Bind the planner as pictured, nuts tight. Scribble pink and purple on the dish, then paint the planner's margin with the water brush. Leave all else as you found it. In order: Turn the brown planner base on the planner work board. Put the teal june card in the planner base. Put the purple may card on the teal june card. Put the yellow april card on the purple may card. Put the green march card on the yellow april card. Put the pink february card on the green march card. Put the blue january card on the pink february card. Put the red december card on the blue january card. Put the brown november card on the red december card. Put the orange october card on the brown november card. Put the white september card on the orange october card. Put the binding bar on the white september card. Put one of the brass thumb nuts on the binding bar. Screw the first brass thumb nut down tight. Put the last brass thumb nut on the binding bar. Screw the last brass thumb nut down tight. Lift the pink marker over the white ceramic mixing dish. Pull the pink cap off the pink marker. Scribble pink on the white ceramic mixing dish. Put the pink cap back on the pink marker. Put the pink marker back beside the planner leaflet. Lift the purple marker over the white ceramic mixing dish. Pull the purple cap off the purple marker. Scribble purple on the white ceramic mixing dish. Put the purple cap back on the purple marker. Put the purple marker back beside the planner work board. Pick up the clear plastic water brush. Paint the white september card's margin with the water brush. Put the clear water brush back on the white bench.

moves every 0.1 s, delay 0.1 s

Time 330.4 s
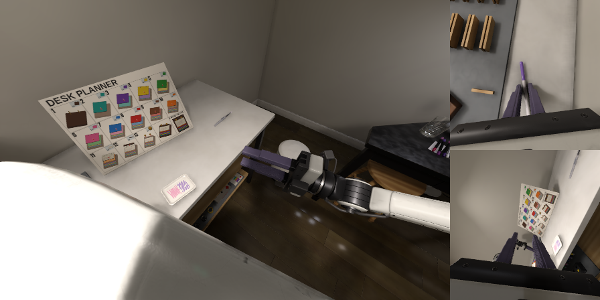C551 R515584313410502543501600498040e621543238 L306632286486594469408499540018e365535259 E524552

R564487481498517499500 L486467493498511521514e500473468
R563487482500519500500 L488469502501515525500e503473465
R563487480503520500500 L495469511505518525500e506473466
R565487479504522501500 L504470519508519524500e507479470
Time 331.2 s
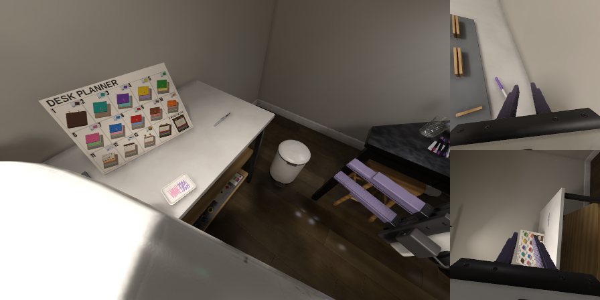C551 R567574297447501585500600500040e626537179 L307603296422563506457441568032e369516232 E524552

L531478533510521517500e503507486
L535479533510521517500e501510490
R500500500500501500500 L540479535509522517500e498504503
L546480535509522517500e495498514
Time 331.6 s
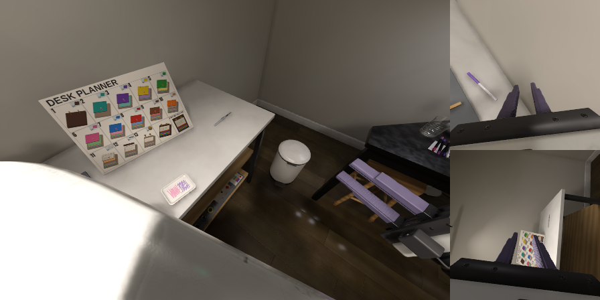C551 R567574297447500585500600500040e626537179 L319594309416541535492426567032e370519227 E524552

L550482534508523516500e495504517
R500500500 L554484533508523516500
L557485532507524515500
L560486531506524515500
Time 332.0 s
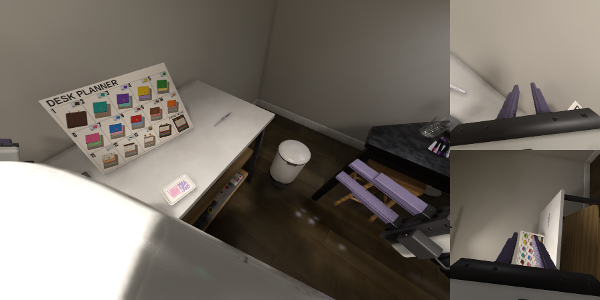C551 R567574297448500585500600500040e626537179 L345585326430511570537421550032e367521237 E524552

L563487528506523515500
L565489526505523514500e496503545
L566491524504524514500e500500553
L567494521504523513500e502503550
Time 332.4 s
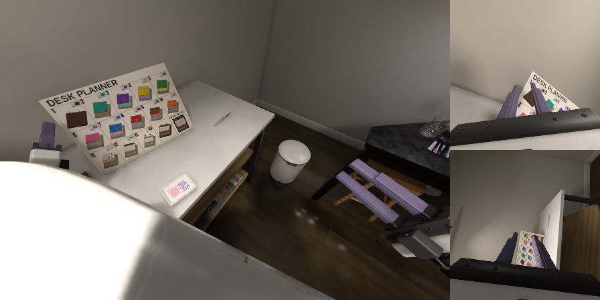C551 R567574297448500585500600500040e626537179 L373580338459493591567430525032e365523256 E524552

L568495518503523512500e504508537
L569497515503523512500e502509524
L569498513502523512500e504511519
L570499511502523513500e503508516
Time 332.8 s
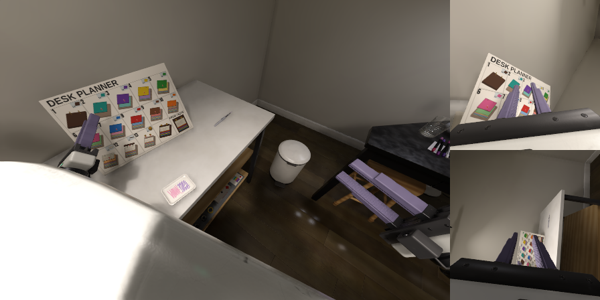C551 R567574297448500585500600500040e626537179 L404578345495484599583444495032e367527269 E524552

L571501509501523513500
L570502507500523512500
L570504504500523512500
L571506501500523512500
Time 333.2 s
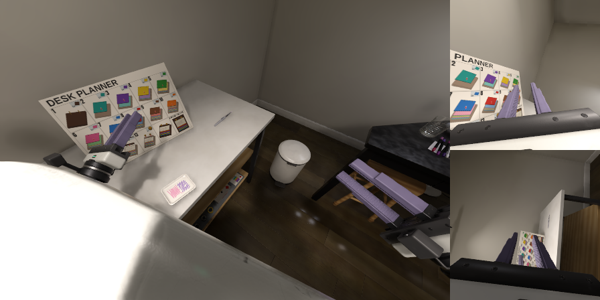C551 R567574297448500585500600500040e626537179 L435578349531484594585460465032e368531275 E524552

L570507500500523513500
L569507498500523513500
L568509496499523513500
L568511494499523514500
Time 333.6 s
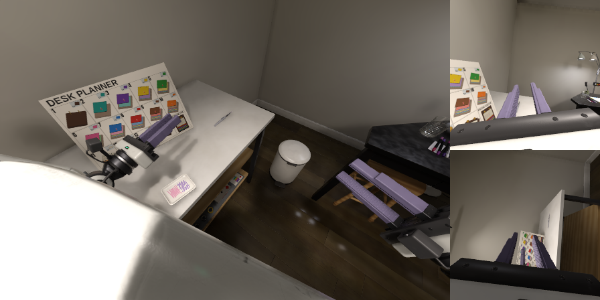C551 R567574297448500585500600500040e626537179 L462581349560491580576473441032e370534281 E524552

L567512492500523514500
L566513490500523514500
L564514489499523515500e521512531
L563516488499523516500e526508536
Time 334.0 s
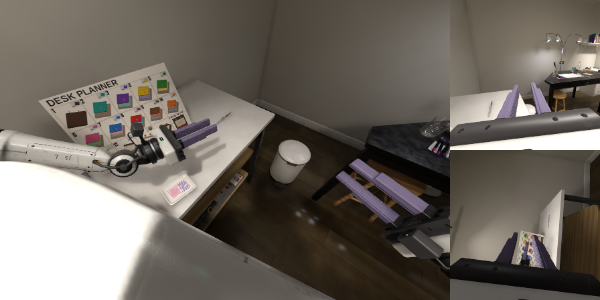C551 R567574297448501585500600500040e626537179 L493586345584505554555487417032e376541291 E524552

L562517486500523517500e532506539
L560518485501523518500e541502542
L558518485502524519500
L555520485502524521500
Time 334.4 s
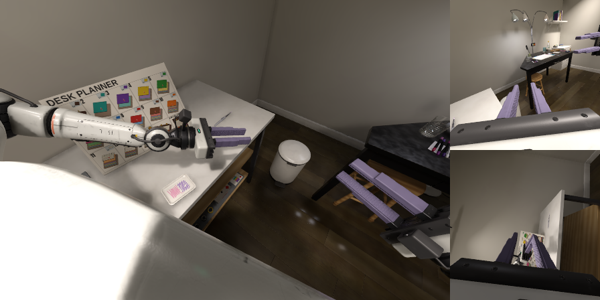C551 R567574297448501585500600500040e626537179 L521593339593528523524498403032e391544309 E524552

L551522485503522523500
L546522488505521525500
L540520491506521527500
L531517493507519530500
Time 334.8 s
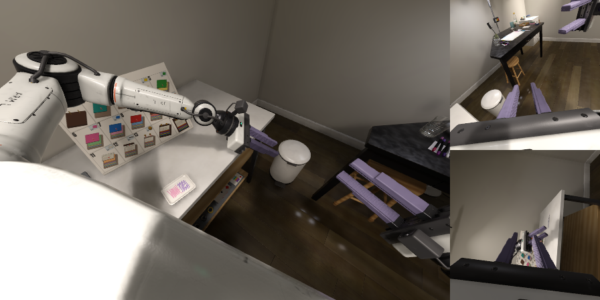C551 R567574297448500585500600500040e626537178 L546604332578562490484505402032e428535328 E524552

L520513496509516532500
L506507500509512533500
L495502503509509532500
L494499502506505520500
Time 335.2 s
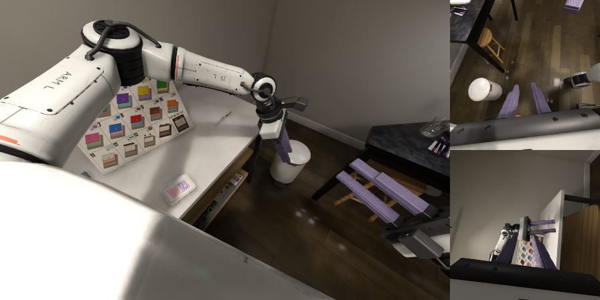C551 R567574297448500585500600500040e626537178 L553608331537592486459502409032e460524326 E524552

L497499500502501507500
hold
hold
B500500499
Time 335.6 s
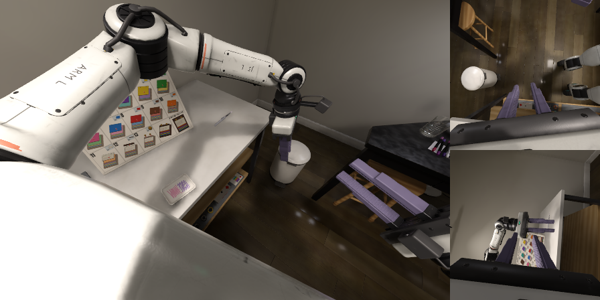C551 R567574297448501585500600500040e626537178 L552608331525596488457500410032e464522325 E524552

B500500491
B500500475
L501500499 B500500459
R501500499 B500500446
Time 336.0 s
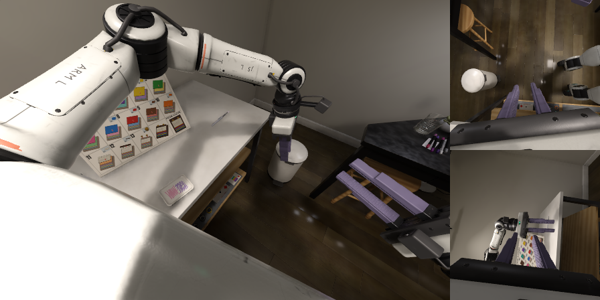C551 R567574297448501585500600500040e626537176 L552608331525596488457500410032e466523326 E524552

R501500499 L502500499 B500500439
B500500437
B500500440
B500500449
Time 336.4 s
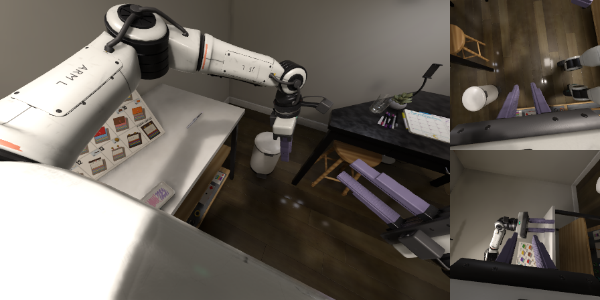C551 R567574297448500585500600500040e625537175 L552608331525596488457500410032e467523326 E524552

B500500462
L499500501 B500500479
R499500501 B501500494
L498500501 B506500500
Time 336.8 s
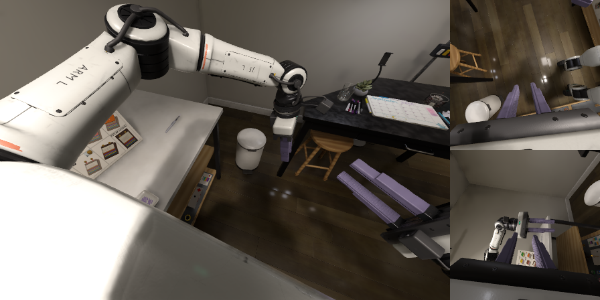C551 R567574297448500585500600500040e626537179 L552608331525596488457500410032e464523325 E524552

R499500501 B514500501
B522500500
B529500500
B535500500
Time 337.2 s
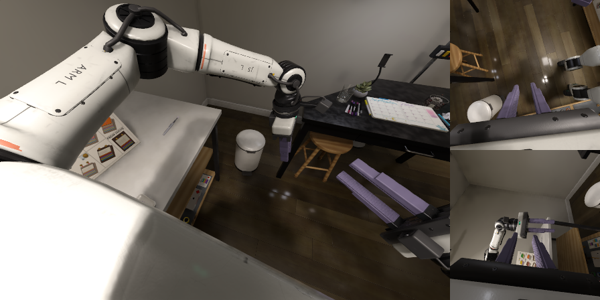C551 R567574297448500585500600500040e626537179 L552608331525596488457500410032e464523326 E524552

B541500500
B548500500
B553500500
B557500500
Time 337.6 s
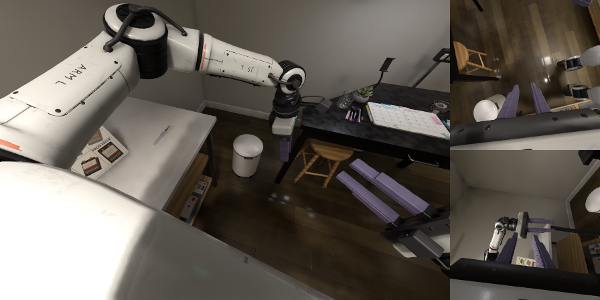C551 R567574297448500585500600500040e627537182 L552608331525596488457500410032e465523328 E524552

B561500500
B565500500
B567500500
B569500500
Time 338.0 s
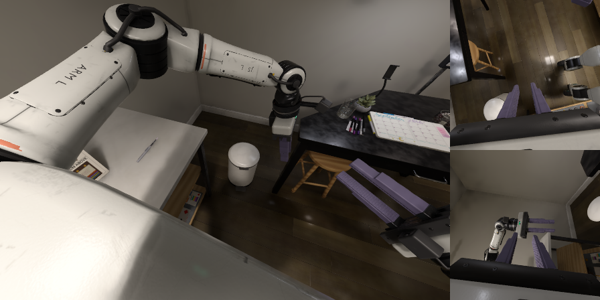C551 R567574297448500585500600500040e628537182 L552608331525596488457500410032e465523329 E524552

B570500500
B570500501
B568500501
B567500500
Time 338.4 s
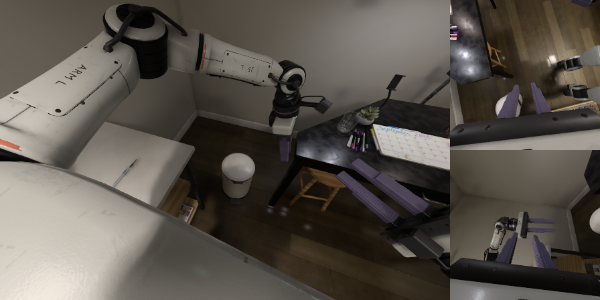C551 R567574297448501585500600500040e626537178 L552608331525596488457500410032e464523325 E524552

B565500500
B562500500
B558500500
B553500500
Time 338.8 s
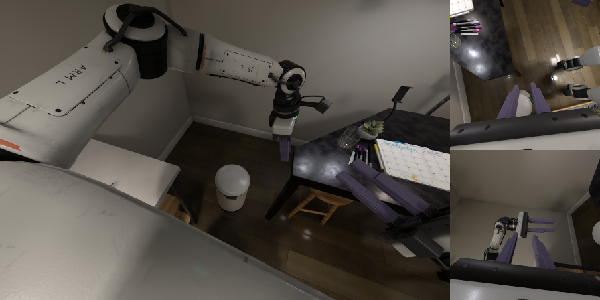C551 R567574297448501585500600500040e627537181 L552608331525596488457500410032e465523328 E524552

B548500500
B542500500
B536500500
B529500500
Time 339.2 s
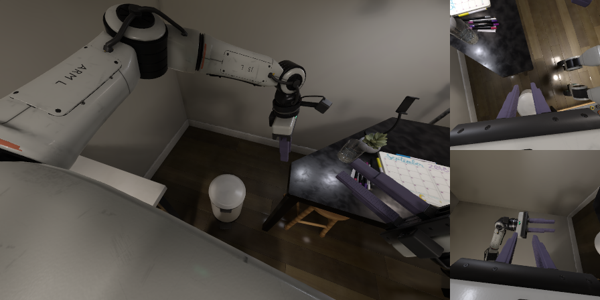C551 R567574297448501585500600500040e626537178 L552608331525596488457500410032e464523325 E524552

B522500500
B515500500
B507500500
B502500502
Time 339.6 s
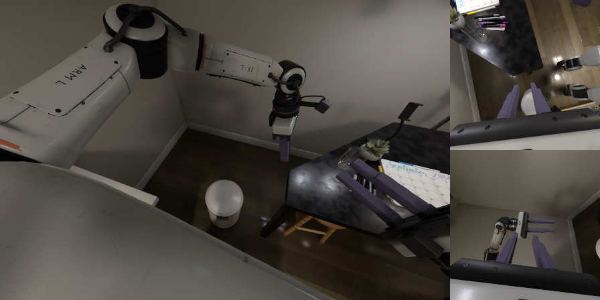C551 R567574297448501585500600500040e626537178 L552608331525596488457500410032e464523325 E524552

B500500507
B500500513
B500500520
B500500526
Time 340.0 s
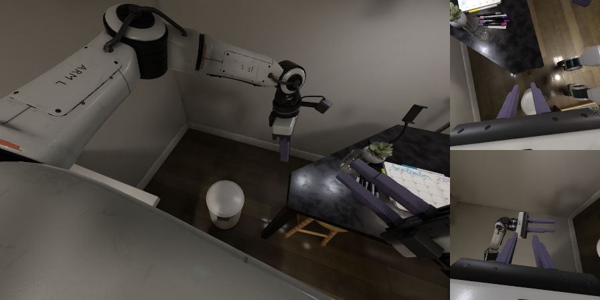C551 R567574297448500585500600500040e626537180 L552608331525596488457500410032e463523325 E524552

B500500532
L499500501 B500500538
R499500501 B500500545
B500500550
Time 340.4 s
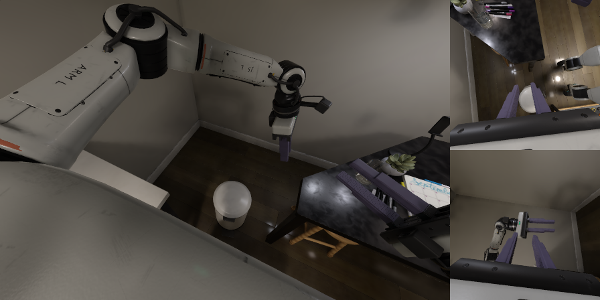C551 R567574297448500585500600500040e626537179 L552608331525596488457500410032e464523325 E524552

B500500555
B500500559
B500500563
R500500500500499500500 B500500568
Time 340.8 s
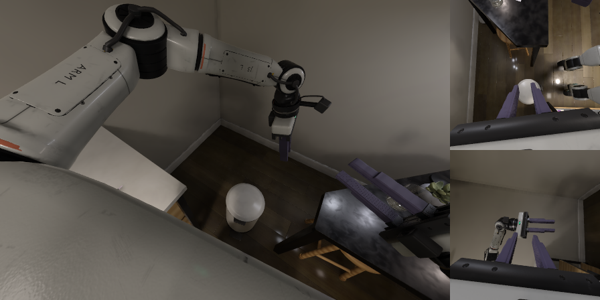C551 R567574297447500585500600500040e626537179 L551608331525596488457500410032e463523325 E524552

L499500500 B500500572
B500500574
B500500577
R500500500 B500500579
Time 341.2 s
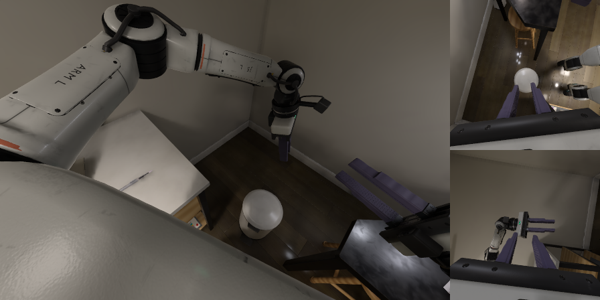C551 R567574297447500585500600500040e626537179 L551608331525596488457500410032e463523325 E524552

B500500581
B500500582
B500500582
B500500582
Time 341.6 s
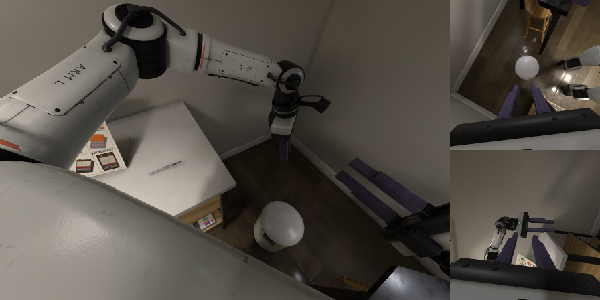C551 R567574298447500585500600500040e626537179 L551608331525596488457500410032e463523325 E524552

B500500582
B500500581
B500500580
B500500578
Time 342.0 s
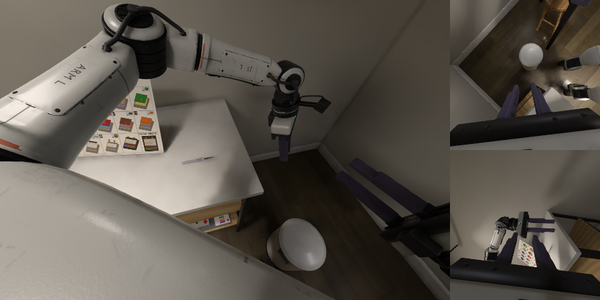C551 R567574297447500585500600500040e626537179 L551608331525596488457500410032e463523325 E524552

B500500575
B500500572
B500500569
B500500565
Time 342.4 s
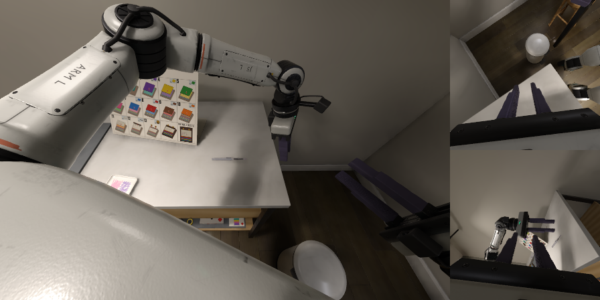C551 R567574297447500585500600500040e626537179 L551608331525596488457500410032e463523325 E524552

B500500560
B500500555
B500500551
L501500500 B500500546
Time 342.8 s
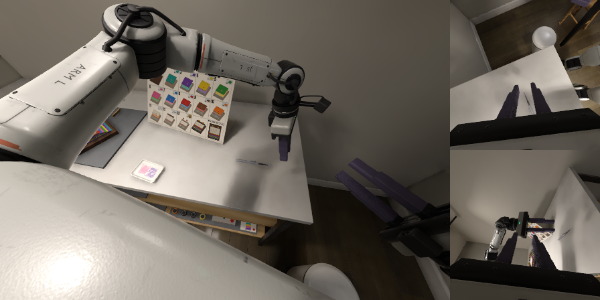C551 R567574297447500585500600500040e626537179 L551608331525596488457500410032e463523325 E524552

B500500540
R501500499 B500500533
L500500499 B500500527
R501500499500501500500 B500500521
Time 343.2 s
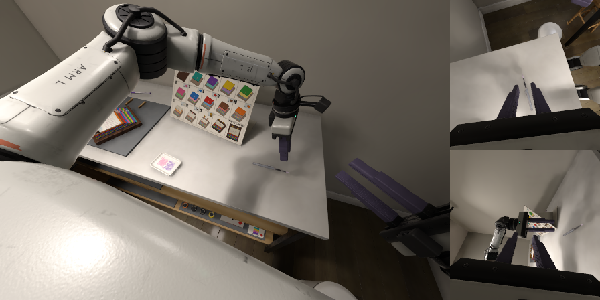C551 R567574297447500585500600500040e627537180 L552608331525596488457500410032e462523325 E524552

L501500500 B500500515
B500500509
hold
hold
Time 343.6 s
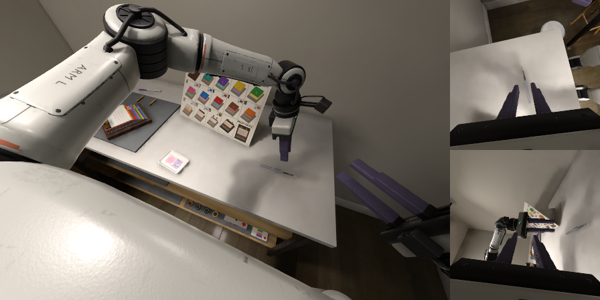C551 R567574297447500585500600500040e626537179 L552608331525596488457500410032e464523325 E524552

L499521501500497500500
L498540501500495500500
L498542501500495500500
L500531501
